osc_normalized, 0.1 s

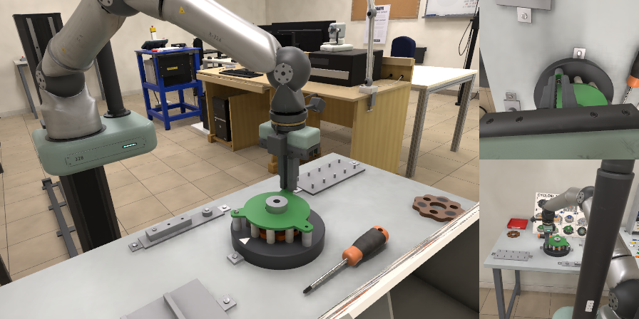R 637 281 79, 0 0 -100, 98 18 0, 7. Base. Camera 1055 -118 389, -76 51 -40, 58 81 -6

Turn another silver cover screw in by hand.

[0.000, 0.001, 0.000, -0.012, -0.002, -0.329, 0.99, 0.000, 0.000, 0.000]
